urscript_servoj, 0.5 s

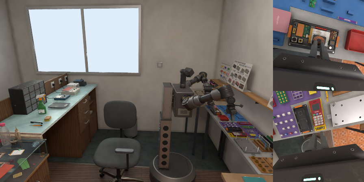R joints 136 43 -124 128 -67 10 -10, 476 -299 1014, 25 0 -97, 0 -100 -1, 13. L joints 113 33 -123 133 -65 -28 5, 503 236 900, 50 -1 -87, -1 -100 0, 10. Torso joints 662. Base. Camera -318 -1877 1754, -7 96 -29, 100 7 0
servoj([2.3659, 0.7524, -2.1699, 2.2256, -1.1677, 0.1804, -0.1718]) # right
rq_move(225) # right
servoj([1.9768, 0.5711, -2.1409, 2.3248, -1.1384, -0.4960, 0.0902]) # left
rq_move(232) # left
set_torso([0.662])
set_base([0.000, 0.000, 0.0000])

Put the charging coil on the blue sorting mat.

servoj([1.9880, 0.5826, -2.1357, 2.3216, -1.1395, -0.4804, 0.0761]) # left
rq_move(241) # left
set_base([0.000, 0.000, -0.0003])
